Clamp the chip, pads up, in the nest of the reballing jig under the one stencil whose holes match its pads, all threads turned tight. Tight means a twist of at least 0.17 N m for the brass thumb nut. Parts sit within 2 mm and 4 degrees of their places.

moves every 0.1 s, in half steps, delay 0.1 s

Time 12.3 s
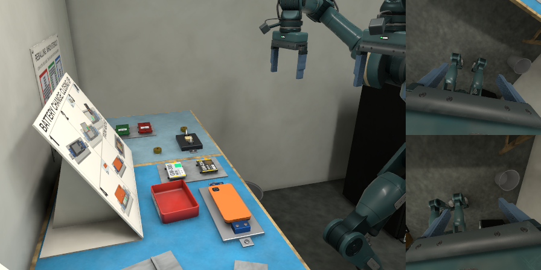C523 R567557505500600499454501589110e608508567 L602549427501600500454500589110e645505366

hold
B501499500
B504496500
B509491501
B514487502
B518483502
B521479502
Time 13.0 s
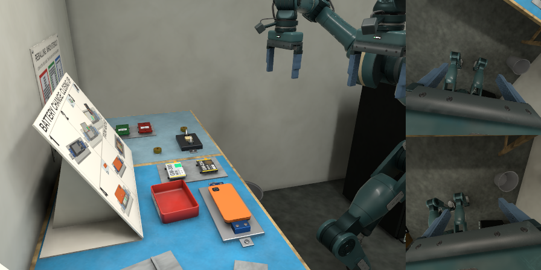C523 R562557506500600499454501589110e603508568 L597549428501600500453500588110e640505368

B525476502
B529473503
B531470503
B534467504
B536466504
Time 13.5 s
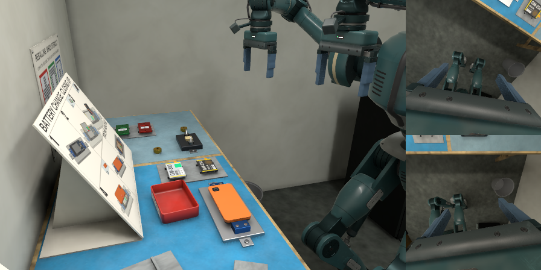C523 R543557510500600499453501588110e583508573 L578549433501600500452500588110e622505373

B537465504
B538464503
B539462504
B539462504
B538463504
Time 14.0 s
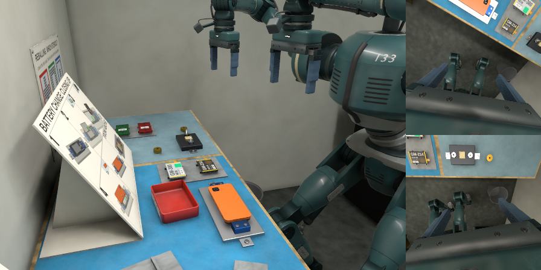C523 R515557516500600499452501588110e554508580 L551549439501600500451500587110e596505380

B537464504
B536466504
B535467503
B532469503
B528473503
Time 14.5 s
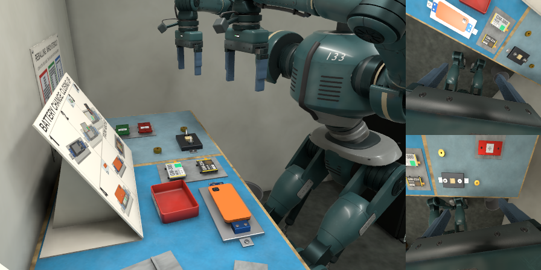C523 R487557521500600499450501587110e525508586 L525549445501600500450500587110e570505386

B525476503
B522479502
B518482501
B514486501
B510491501
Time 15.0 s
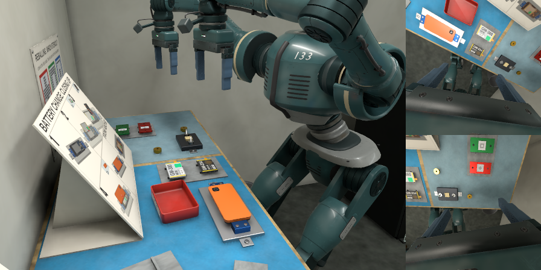C523 R468557525500600499450501586110e506508590 L507549449501600500449500586110e553505391

B506495501
hold
hold
hold
hold
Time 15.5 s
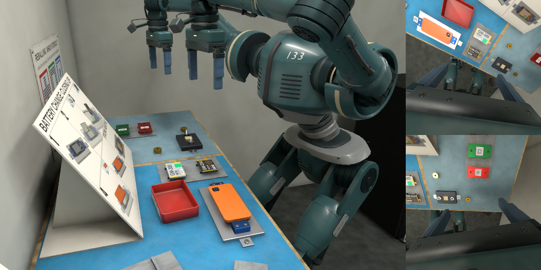C523 R465557525500600499449501586110e502508590 L503549450501600500449500586110e550505391

hold
R500502500 L500502500
R500512500e500512500 L500512500e500512500
R500528500e500530500 L500528500e500528500
R500542500e500540500 L500542500e500540500
R500550500e498546501 L500550500e499546498
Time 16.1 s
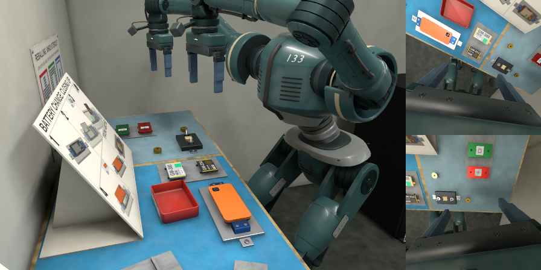C523 R465560525500600499449501586110e502511590 L503552450501600500449500586110e550508391

R500552500e499546502 L500552500e498548499
R500544500e500542500 L500544500e499544498
R500540500e500540500 L500540500e500540500
R500538500e500540500 L500538500e500538500
R500538500e500540500 L500538500e500538500
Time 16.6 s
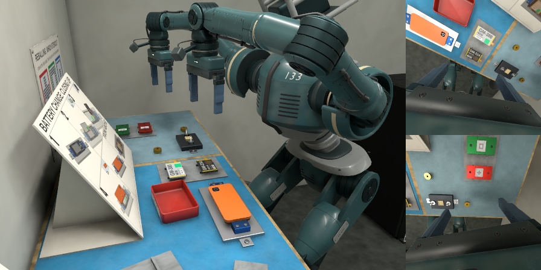C523 R465573525500600499449501586110e502523591 L503565450501600500449500586110e549521391

R500538500e500540500 L500538500e500540500
R500540500e500540500 L500540500e500540500
R500534500e501536498 L500534500e501536502
R500520500e503528497 L500520500e503528503
hold
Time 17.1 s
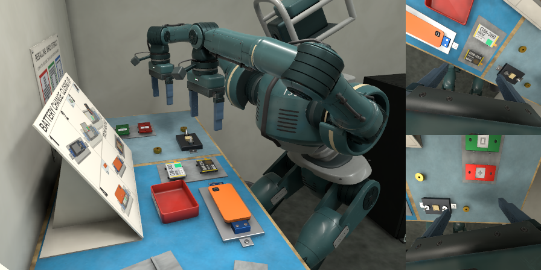C523 R465584525500600499449501586110e502534590 L503576450501600500449500586110e549531391

R500500500 L500500500
hold
hold
hold
L505506474500494500460
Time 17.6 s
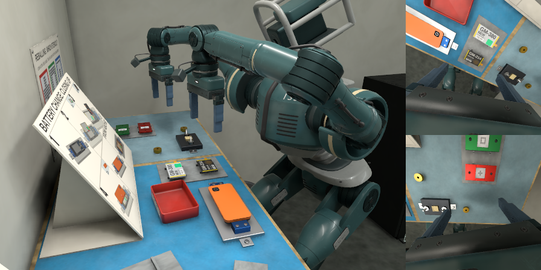C523 R465584525500600499449501586110e502536590 L503576450501600500449500586110e550533391

L512510445500488500500
L517514419500482500500
L521518403500478500500
L523520396500476500500e563520443
L523520394500474500500e567520448
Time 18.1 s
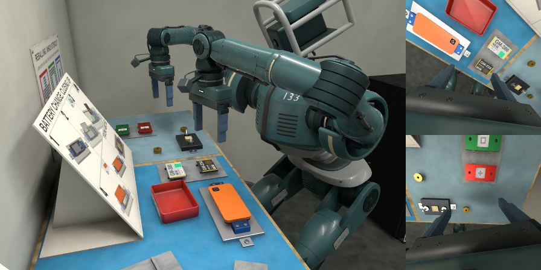C523 R465585525500600499449501586110e502536590 L506579434500600501438500579080e559537380

L523518396498476499500e564524453
L523520396498476499500e562526460
L521518397498476501500e561526465
L523518394500476500500e560528469
L523518396499476498500e555528474
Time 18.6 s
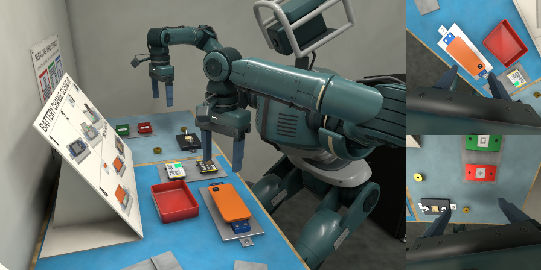C523 R465585525500600499449501586110e502536590 L512584405500600500422500562070e576544368

L523518394498474499500e550526480
L521518397498474501500e547526483
L523520396500476500500e542524486
L523522396500476500500e537522490
L520528401498476501500e531520492
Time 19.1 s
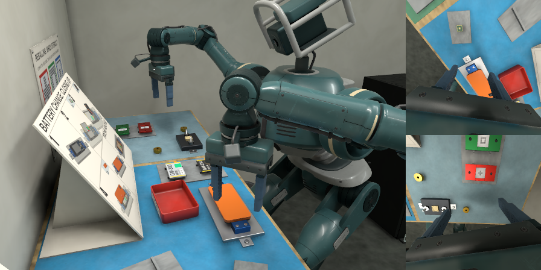C523 R465585525500600499449501586110e502536590 L518589376500600501409500542070e590551362

L518542416498476501500
L515554434498476499500
L509550458498480501500
L503538482500486500500
L501520498
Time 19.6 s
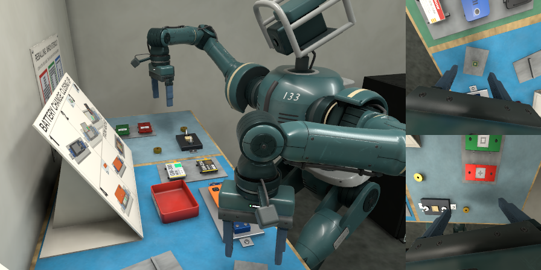C523 R465585525500600499449501586110e502536590 L522601355500600501402500521070e596557360

L500506500498498501500
hold
L498498501500500500500
hold
hold
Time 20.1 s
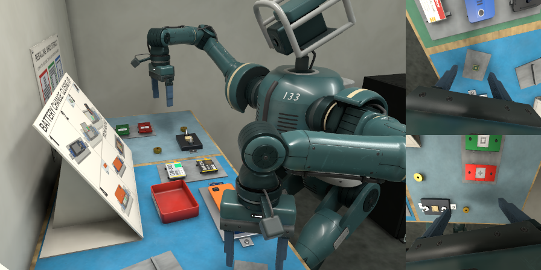C523 R465585525500600499449501586110e502536590 L522603355500600500402500518070e597558360

L495512497500500500460
L490524494500500500460
L493526496500500500461
L498520499
L500510500
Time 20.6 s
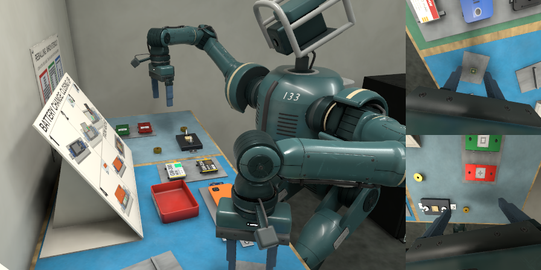C523 R465585525500600499449501586110e502536590 L520607354500600500402500518046e595559359

hold
hold
L500500500500500500489
hold
hold
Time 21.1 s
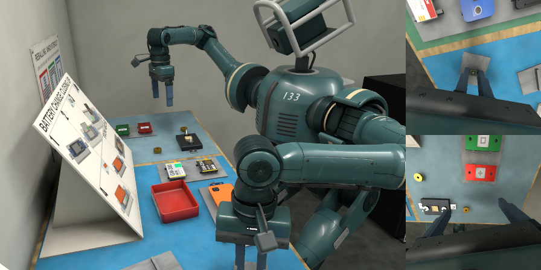C523 R465585525500600499449501586110e502536590 L520608354500600500402500518016e595560359

L500500500500500500497
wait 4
R478504496500502500500 L501474504500498500500
R452508490500506500500 L497448511500496500500
R427512485500510500500 L488440539500494500500
R410512481500510500500 L483448567500492500500e484468509
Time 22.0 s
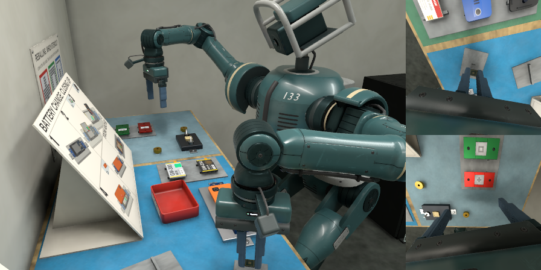C523 R458586524501600499452501588110e500534587 L520601356500600500401500516015e595558360

R401514480500512500500 L478464587500492500500
R401516480500512500500 L477484598500492500500
R401516480499512502500 L474496603500492500500
R401516480499512502500 L474498603501492502500
R401518480501512502500 L474500603502492501500e456480514
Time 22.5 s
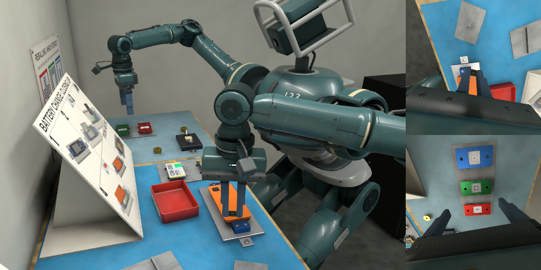C523 R431590520501600500462501593110e488529571 L514595381500600499400500508015e588552362

R403524479501512502500e447528428 L476500602502492501500e451474520
R416536482499512502500e449542443 L474500603502492499500
R434544487499512502500 L474500603502492499500
R459540493501510502500 L476500602501492502500
R482532497500508500500 L476500602501492502500
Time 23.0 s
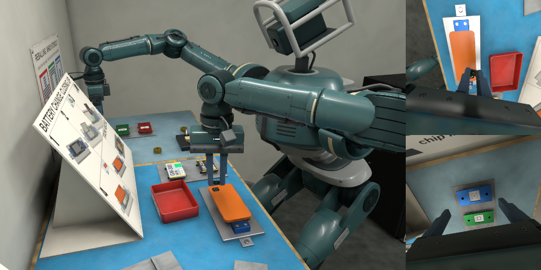C523 R409599516501600500473500596110e475537553 L508595410500600500400500500015e573545368

R496516499 L476498600502492499500
L474498603502492499500e437474550
L476500602501492502500
L476500602501492502500
L476500602502492501500
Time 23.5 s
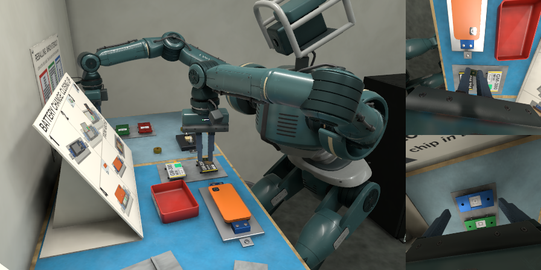C523 R408602516501600500476500597110e473539551 L502595438500600499400500493015e555539381

L476500602502492501500
L476500602500492500500e447484577
L474498603500492500500e452486582
L474500603502492501500e455492585
L476500600502492501500
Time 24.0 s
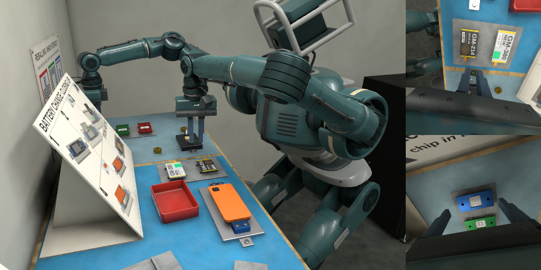C523 R408602516501600500476500597110e473539551 L496595466500600500401500485015e540536402

R500500500 L476500600501492502500
L478504600500492500500
L480514593500492500500
L482526578501492502500
L488532547501494502500
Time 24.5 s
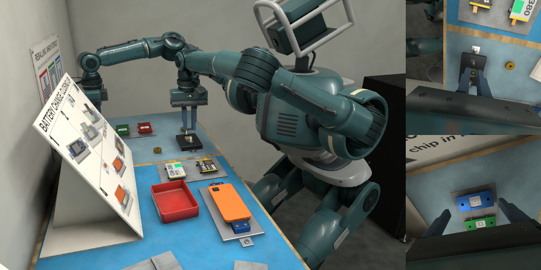C523 R408602516501600500476500597110e473539551 L490597492500600500403500477015e531537427

L494532516502496501500
L498520501
hold
L500500500500500500500
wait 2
L502506499
